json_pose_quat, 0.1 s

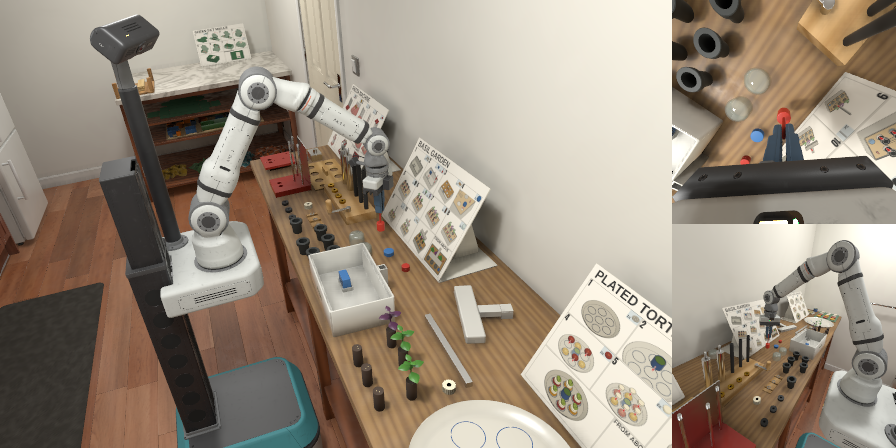R 572 -74 121, 0 0 -100, 75 66 0, 5. Base. Camera 87 -1404 920, 21 83 -51, 95 -30 -10
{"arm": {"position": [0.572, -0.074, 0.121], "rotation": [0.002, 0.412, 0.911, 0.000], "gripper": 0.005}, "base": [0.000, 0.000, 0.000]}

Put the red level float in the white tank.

{"arm": {"position": [0.549, -0.124, 0.144], "rotation": [0.002, 0.413, 0.911, -0.001], "gripper": 0.000}}
